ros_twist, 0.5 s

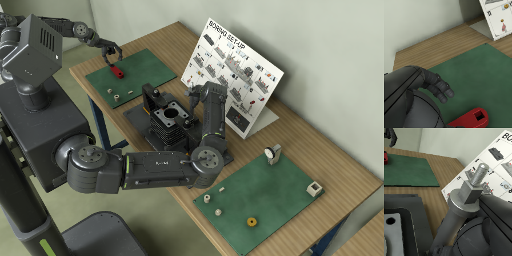R 561 -7 123, -26 27 -93, 67 74 3, 12, tips 12 24 105, 20 48 105, 6 49 105, -8 36 46, -18 35 43. L 480 446 69, 1 -37 -93, -100 -2 0, 41, tips 13 -12 104, 20 -66 105, 5 -66 105, -8 -34 56, -18 -33 50. Base. Camera -61 -804 1162, 40 51 -76, 79 -61 0

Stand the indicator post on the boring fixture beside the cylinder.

right_twist: {linear: {x: 0.000, y: 0.002, z: -0.026}, angular: {x: 0.00, y: 0.00, z: 0.00}}
right_gripper: {position: 0.001}
right_thumb: {thumb_x: 0.000, thumb_y: 0.000, thumb_z: 0.000}
right_index: {index_x: 0.000, index_y: 0.000, index_z: 0.000}
right_middle: {middle_x: 0.000, middle_y: 0.000, middle_z: 0.000}
right_ring: {ring_x: 0.000, ring_y: 0.000, ring_z: 0.000}
right_little: {little_x: 0.000, little_y: 0.000, little_z: 0.000}
left_twist: {linear: {x: 0.000, y: 0.000, z: 0.000}, angular: {x: 0.00, y: 0.00, z: 0.00}}
left_gripper: {position: 0.041}
left_thumb: {thumb_x: 0.000, thumb_y: 0.000, thumb_z: 0.000}
left_index: {index_x: 0.000, index_y: 0.000, index_z: 0.000}
left_middle: {middle_x: 0.000, middle_y: 0.000, middle_z: 0.000}
left_ring: {ring_x: 0.000, ring_y: 0.000, ring_z: 0.000}
left_little: {little_x: 0.000, little_y: 0.000, little_z: 0.000}
cmd_vel: {linear: {x: 0.000, y: 0.000}, angular: {z: 0.000}}
